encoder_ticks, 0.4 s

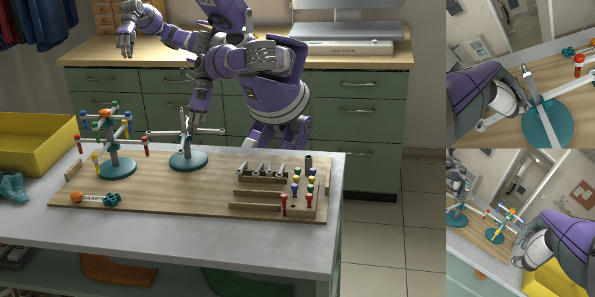R joints 150 111 -78 123 122 -72 -15, 347 -351 305, 31 21 -93, 76 53 37, 22, tips 15 29 124, 24 66 126, 6 65 126, -10 40 66. L joints 147 31 -109 138 71 -98 152, 433 92 146, 21 -14 -97, -72 -70 -6, 6, tips 16 -37 124, 23 -58 126, 6 -58 125, -11 -43 56. Torso joints 382. Base. Camera 1455 1339 934, -60 -64 -48, -70 71 -9
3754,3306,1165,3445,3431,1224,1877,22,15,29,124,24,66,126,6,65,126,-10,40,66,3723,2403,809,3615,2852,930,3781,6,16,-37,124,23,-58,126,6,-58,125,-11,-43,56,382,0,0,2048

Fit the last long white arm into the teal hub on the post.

3753,3306,1164,3446,3430,1225,1877,22,15,29,124,24,66,126,7,65,125,-10,40,65,3723,2375,804,3579,2886,921,3747,0,19,-57,117,21,-46,122,6,-48,120,-11,-43,56,382,0,0,2048
